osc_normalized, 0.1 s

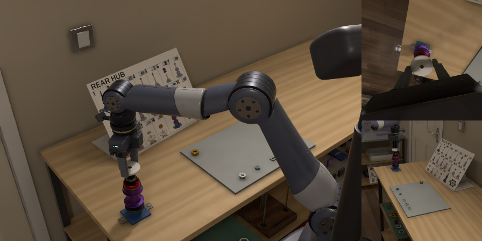R 509 317 187, -1 -1 -100, 58 -82 0, 57. Base. Camera -347 741 938, 69 -49 -54, -60 -80 -4

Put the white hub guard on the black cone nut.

[0.001, -0.002, -0.032, 0.011, -0.006, 0.000, 0.14, 0.000, 0.000, 0.000]
